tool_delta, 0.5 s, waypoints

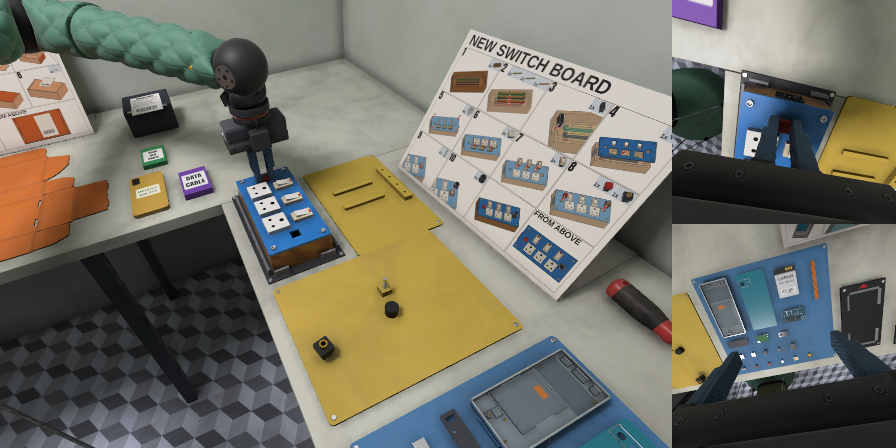R 250 256 38, 0 100 0, 42 0 -91, 110. L -166 427 626, 0 100 0, 91 0 42, 15. Base. Camera 489, -4 67 74, 100 6 0

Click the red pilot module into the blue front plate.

R501500501 L500500503500500500485 B500500500
